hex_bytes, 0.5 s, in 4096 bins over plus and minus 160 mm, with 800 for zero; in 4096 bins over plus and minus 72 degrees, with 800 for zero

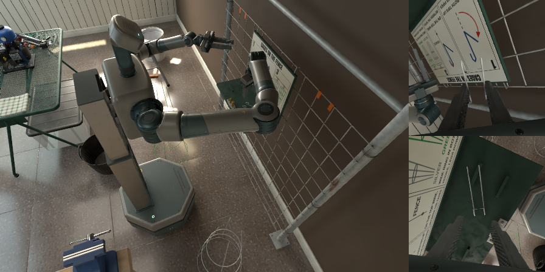R 257 887 976, 5 98 20, -81 16 -56, 55. L 157 754 1238, 92 -9 -37, 34 -26 90, 32. Base. Camera 1959, 1 80 61, 100 -1 0

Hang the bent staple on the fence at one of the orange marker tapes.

95C7D6A857E88FC6D89287D3A0E7807BC921B94FFF800800800
